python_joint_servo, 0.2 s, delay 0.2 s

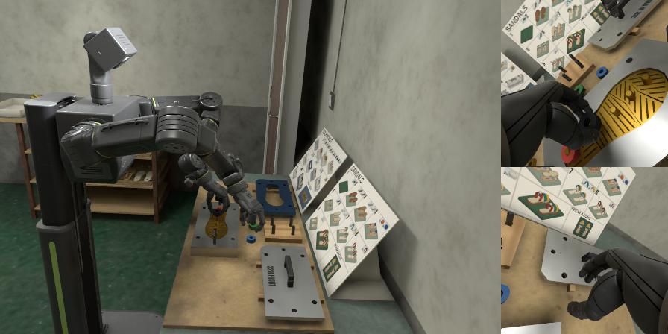R joints 114 26 -134 108 64 -67 120, 539 -155 129, -2 1 -100, 85 -52 -2, 38, tips 12 14 104, 20 65 106, 5 65 105, -8 34 55, -18 33 50. L joints 96 20 -121 124 40 -75 115, 424 16 84, 0 0 -100, -100 9 0, 22, tips 14 -22 104, 20 -55 105, 5 -56 105, -8 -35 47, -18 -35 43. Torso joints 742. Base. Camera 482 -1164 714, 4 93 -36, 100 -2 6
right.servo_j([1.983, 0.462, -2.339, 1.889, 1.122, -1.166, 2.098])
right.gripper.move(0.038)
right.move_thumb(0.012, 0.014, 0.104)
right.move_index(0.020, 0.065, 0.106)
right.move_middle(0.005, 0.065, 0.105)
right.move_ring(-0.008, 0.034, 0.055)
right.move_little(-0.018, 0.033, 0.050)
left.servo_j([1.684, 0.348, -2.116, 2.170, 0.699, -1.301, 2.005])
left.gripper.move(0.022)
left.move_thumb(0.014, -0.022, 0.104)
left.move_index(0.020, -0.055, 0.105)
left.move_middle(0.005, -0.056, 0.105)
left.move_ring(-0.008, -0.035, 0.047)
left.move_little(-0.018, -0.035, 0.043)
torso.move(0.742)
base.move(0.000, 0.000, 0.000)

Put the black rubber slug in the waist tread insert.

right.gripper.move(0.039)
right.move_thumb(0.013, 0.014, 0.104)
right.move_little(-0.018, 0.033, 0.049)
left.servo_j([1.682, 0.350, -2.117, 2.164, 0.697, -1.295, 2.001])
left.gripper.move(0.007)
left.move_thumb(0.016, -0.040, 0.099)
left.move_index(0.019, -0.046, 0.103)
left.move_middle(0.005, -0.049, 0.102)
